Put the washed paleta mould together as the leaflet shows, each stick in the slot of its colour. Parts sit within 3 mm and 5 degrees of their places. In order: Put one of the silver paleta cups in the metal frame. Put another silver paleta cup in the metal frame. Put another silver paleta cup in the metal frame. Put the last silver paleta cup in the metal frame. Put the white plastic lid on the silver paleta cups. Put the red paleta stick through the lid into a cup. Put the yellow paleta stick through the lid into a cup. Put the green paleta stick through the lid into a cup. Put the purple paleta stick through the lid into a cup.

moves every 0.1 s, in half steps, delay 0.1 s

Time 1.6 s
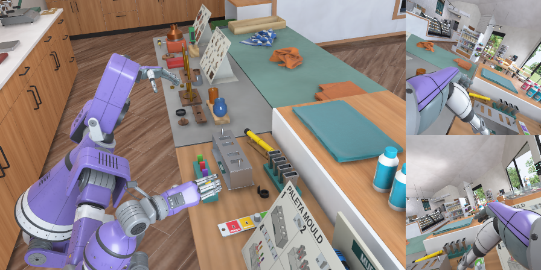C532 R484661445537543582589458482096t515488623i521606624m504606625r487607622e395708402 L449648597557552437424506436096t515512623i521394624m504394625r487393622e380689644

hold
R500496500 L500496500
R498488500e508498502 L498488500e482482501
R498476500e512490505 L498476500e474468501
R498466500e510478504 L498466500e474458499
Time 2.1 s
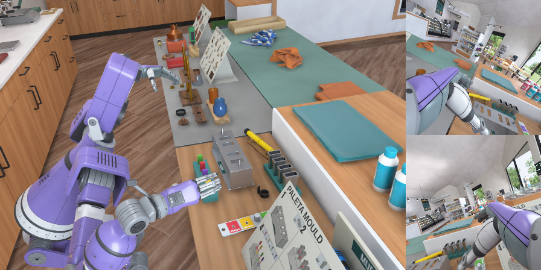C532 R483659445537543582589458482096t515488623i521606624m504606625r487607622e396707402 L449646597557552437424506436096t515512623i521394624m504394625r487393622e378687645

R498458500e510468502 L498456498e472448499
R500450500500500500500e512462501 L498450500500500498500e468436499
R500444500e514456499 L500444500e464428500
R500452498e508460498 L500452500e474440499
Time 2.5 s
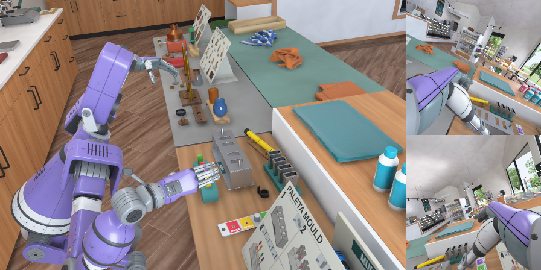C532 R483649445537543582589458483096t515488623i521606624m504606625r487607622e399701402 L449636597558552437424507436096t515512623i521394624m504394625r487393622e372675644

R500456498e504462500 L500456500e482448499
R500460500e502464500 L500460500e486452497
R500458502500500498500e504462500 L500458500e482448497
R500462500e504466500 L500462500e484452497
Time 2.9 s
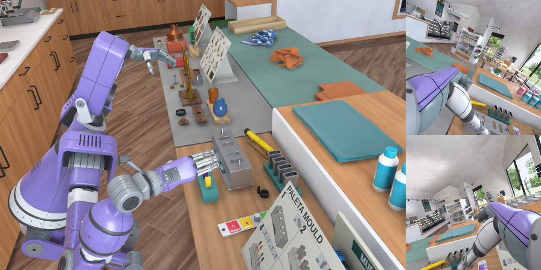C532 R483639445537543582589458483096t515488623i521606624m504606625r487607622e400692402 L449626597558552437424507436096t515512623i521394624m504394625r487393622e366663644

R500462500e504466500 L500462500e486454497
R500464500e504466500 L502464500e488456497
R502464500e504466500 L500464500e486456497
R500464500e504466500 L500464500e486456497
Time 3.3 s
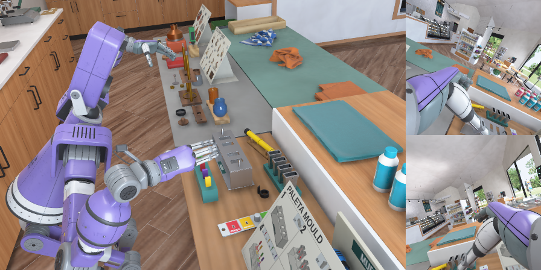C532 R483632445537543583589457483096t515488623i521606624m504606625r487607622e401684402 L449619597558552437424507436096t515512623i521394624m504394625r487393622e363652644

R500466500e502468502 L500464500e488456497
R500460500e504462502 L500460500e482448497
R500454500e506456500 L500454500e474434495
R500456500e506460500 L500456500e474436495
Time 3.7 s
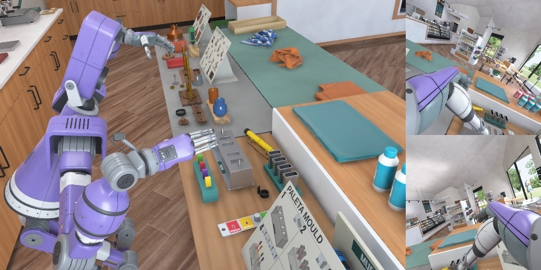C532 R483623445537543583589457483096t515488623i521606624m504606625r487607622e402677402 L449609597558552437424507436096t515512623i521394624m504394625r487393622e359642643

R500458500e506462500 L500458502e476440495
R500462500e504466502 L502462502e480446495
R502466500e504466502 L502464500e484448495
R502472500e502470506 L502470500e498466500
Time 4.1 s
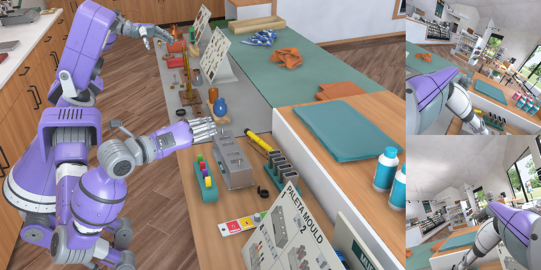C532 R483614445537543583589457483096t515488623i521606624m504606625r487607622e403668402 L449600597558552437424507436096t515512623i521394624m504394625r487393622e354629642

R502484500500500502500e500480508 L502484500500500502500e514492505
Re502492506
L502500500
hold
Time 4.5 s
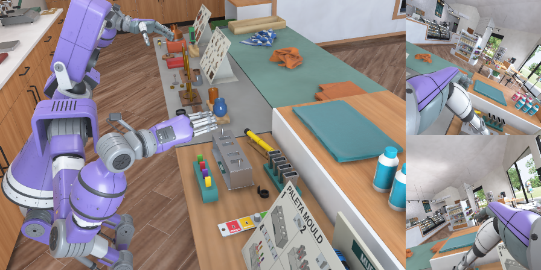C532 R484611445536543583589458483096t515488623i521606624m504606625r487607622e403664404 L450598597557552437424506436096t515512623i521394624m504394625r487393622e355624642

hold
hold
hold
B505500491
B514501475
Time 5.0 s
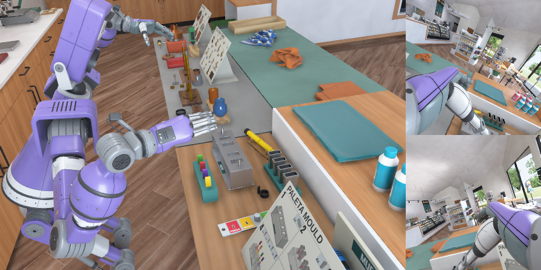C532 R484611445536543583589458483096t515488623i521606624m504606625r487607622e404664403 L450598597557552437424506436096t515512623i521394624m504394625r487393622e355624642

B523501457
B530501445
B534501439
B533501440
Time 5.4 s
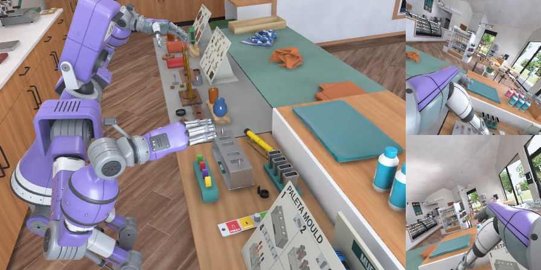C532 R483611434546543578586458473096t515488623i521606624m504606625r487607622e399664402 L467598589550552431417506445096t515512623i521394624m504394625r487393622e378624644

B528500448
B519500464
B509500483
hold
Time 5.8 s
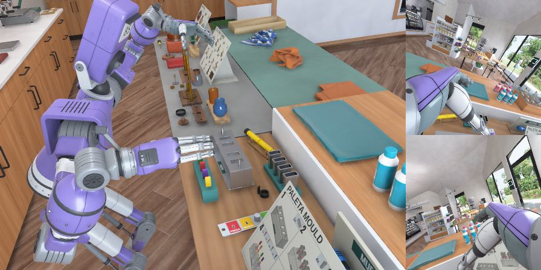C532 R482611419557543570581458460096t515488623i521606624m504606625r487607622e394664400 L490598575538553424409506458096t515512623i521394624m504394625r487393622e409624643

hold
hold
hold
hold
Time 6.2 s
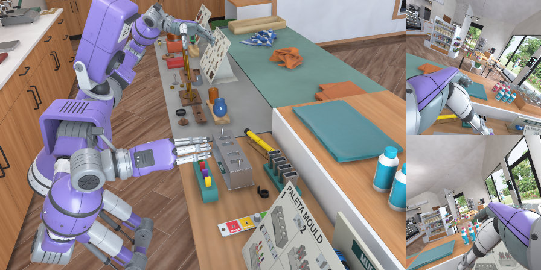C532 R481611418557543570581458459096t515488623i521606624m504606625r487607622e393664400 L489597574538552424409506459096t515512623i521394624m504394625r487393622e410624643

hold
hold
R500500500 E506504
E527519
E556540
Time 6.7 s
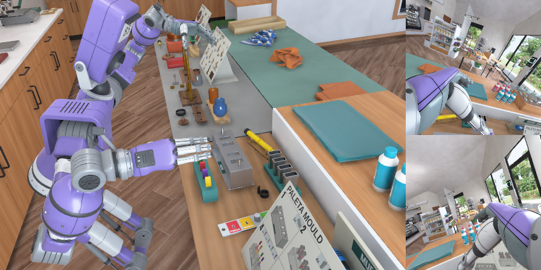C532 R481611418557543570581458459096t515488623i521606624m504606625r487607622e393664400 L489597574538552424409506459096t515512623i521394624m504394625r487393622e410624643

E579556
E581558
E561544
hold
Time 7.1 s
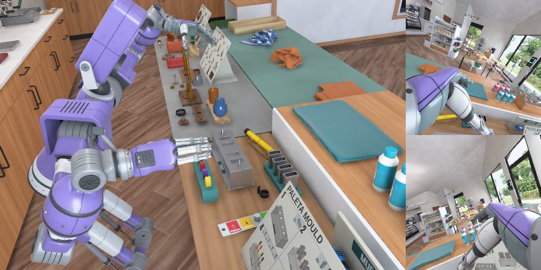C532 R481611418557543570581458459096t515488623i521606624m504606625r487607622e393664400 L489597574538552424409506459096t515512623i521394624m504394625r487393622e410624643

hold
hold
hold
hold
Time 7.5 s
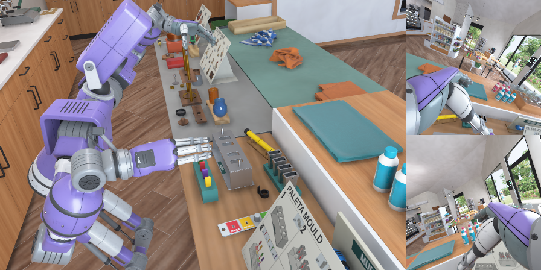C532 R481611418557543570581458459096t515488623i521606624m504606625r487607622e393664400 L489597574538552424409506459096t515512623i521394624m504394625r487393622e410624643

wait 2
Lm500503500
Li498500500m500520498r500513502
Li496500500m500547483r501546492
Li495500500m502556459r502561468
Lm502539454r502549450
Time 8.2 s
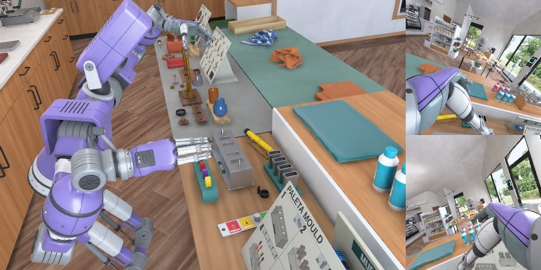C532 R481611418557543570581458459096t515488623i521606624m504606625r487607622e393664400 L489597574538552424409506459085t515512623i518395624m504430616r488426620e410624643

Li498500500m502515467r502522458
hold
Lr500501493
Lt500499500i500501500r500499494
